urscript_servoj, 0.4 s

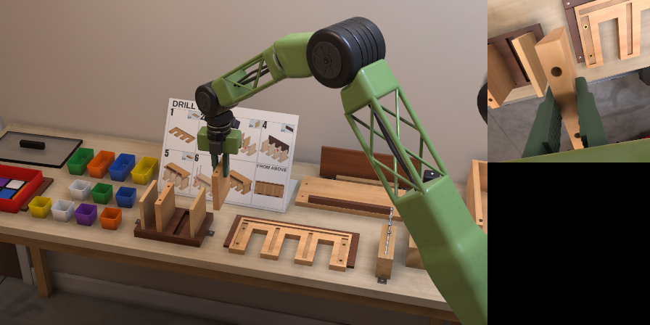R joints -3 38 89 0 55 59, 907 37 207, -3 -1 -100, -83 -56 3, 17. Torso joints 614. Base. Camera -308 1034 1224, 64 -56 -53, -66 -75 1
servoj([-0.0450, 0.6619, 1.5574, -0.0071, 0.9530, 1.0275])
rq_move(213)
set_torso([0.614])
set_base([0.000, 0.000, 0.0000])

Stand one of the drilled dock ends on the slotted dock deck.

servoj([0.0194, 0.5849, 1.7601, -0.0241, 0.8633, 0.9771])
rq_move(255)
set_base([0.000, 0.000, 0.0002])
